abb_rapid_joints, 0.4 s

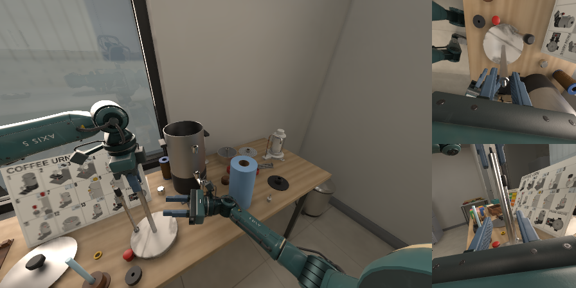R joints 22 15 -36 81 -54 52 -96, 466 55 161, 13 98 17, 99 -13 0, 44. L joints 99 33 -90 95 -83 94 160, 475 127 274, 1 0 -100, 99 13 1, 25. Torso joints 408. Base. Camera 117 -23 590, 84 -22 -50, -25 -97 0
T_ROB_R: MoveAbsJ [21.8,14.8,-35.7,81.0,-54.4,51.6,-96.1], vmax, fine, tool0;
T_ROB_R: g_MoveTo 44.0;
T_ROB_L: MoveAbsJ [99.1,33.5,-89.8,95.5,-82.5,93.9,159.8], vmax, fine, tool0;
T_ROB_L: g_MoveTo 25.1;
Set_torso [407.9];
Set_base [0.0,0.0,0.0];

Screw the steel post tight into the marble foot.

T_ROB_L: MoveAbsJ [99.1,33.4,-89.9,95.5,-82.6,93.9,160.7], vmax, fine, tool0;
T_ROB_L: g_MoveTo 8.1;
Set_base [0.0,0.1,0.0];
